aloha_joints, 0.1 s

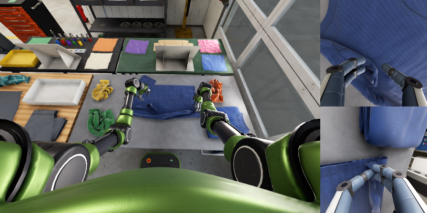R joints 12 32 42 8 -74 157, 534 -321 826, -62 1 -79, -77 -19 60, 0, tips 0 -8 145, 12 4 146, -12 5 147. L joints -4 20 74 31 -68 128, 629 132 897, -2 0 -100, 63 -78 -1, 35, tips 0 26 144, 12 -26 146, -12 -26 146. Torso joints 736. Base. Head 0 62. Camera 99 -1 1722, 47 0 -88, 0 -100 0
[-0.066, 0.344, 1.293, 0.533, -1.188, 2.236, 0.28, 0.000, 0.026, 0.144, 0.012, -0.026, 0.146, -0.012, -0.026, 0.146, 0.214, 0.552, 0.735, 0.140, -1.292, 2.747, 0.00, 0.000, -0.008, 0.145, 0.012, 0.004, 0.146, -0.012, 0.005, 0.147, 0.736, 0.000, 0.000, 0.000, 0.000, 1.083]

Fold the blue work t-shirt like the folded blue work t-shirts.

[-0.118, 0.296, 1.325, 0.540, -1.203, 2.222, 0.33, 0.000, 0.030, 0.145, 0.012, -0.029, 0.147, -0.012, -0.029, 0.147, 0.214, 0.553, 0.733, 0.141, -1.290, 2.746, 0.00, 0.000, 0.016, 0.131, 0.012, -0.014, 0.136, -0.012, -0.015, 0.136, 0.736, 0.000, 0.000, 0.000, 0.002, 1.083]
